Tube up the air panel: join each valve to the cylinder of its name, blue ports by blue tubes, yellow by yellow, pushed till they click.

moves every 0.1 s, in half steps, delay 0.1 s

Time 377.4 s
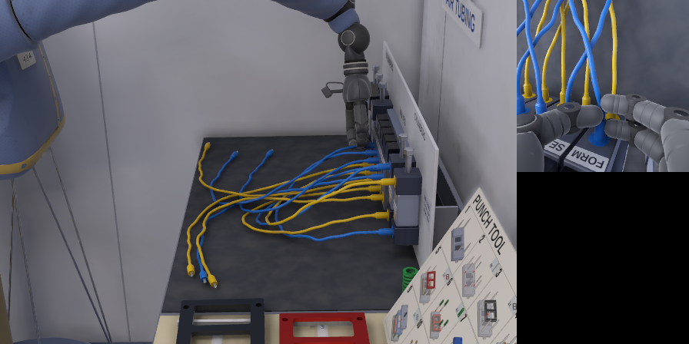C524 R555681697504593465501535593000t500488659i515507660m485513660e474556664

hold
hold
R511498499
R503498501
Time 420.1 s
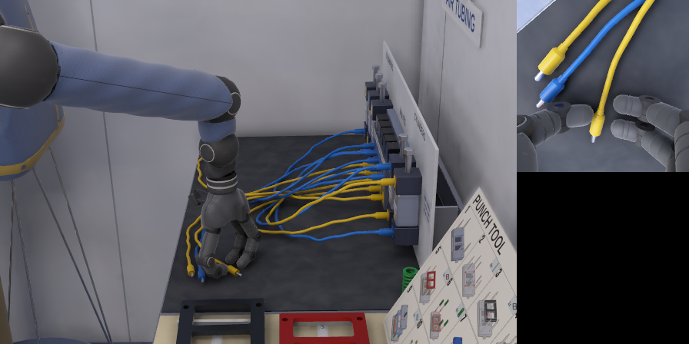C524 R479705600503600498562500578020t500478659i515521660m485521660e410575529

hold
hold
R499498503
hold
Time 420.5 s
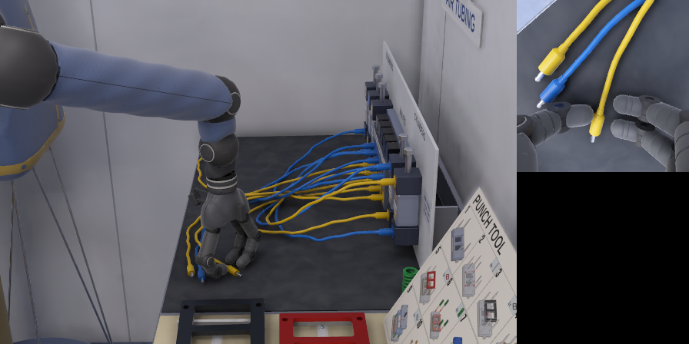C524 R479705600503600498562500578020t500478659i515521660m485521660e410575529

R501498502
hold
hold
Rt500500499
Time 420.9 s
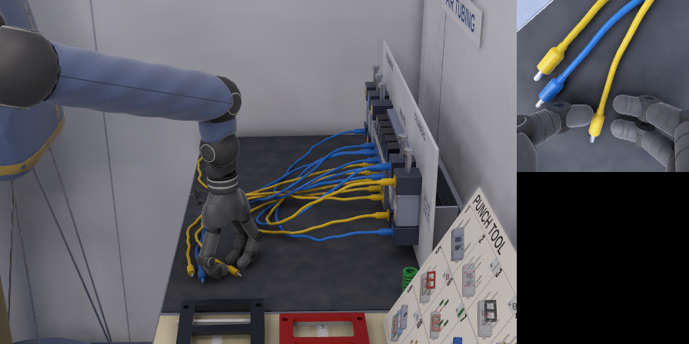C524 R479705600503600498562500578020t500478659i515520660m485521660e411575529

hold
R495498504500508500500
R490498511500520500500i500500501
R491498513500520500500
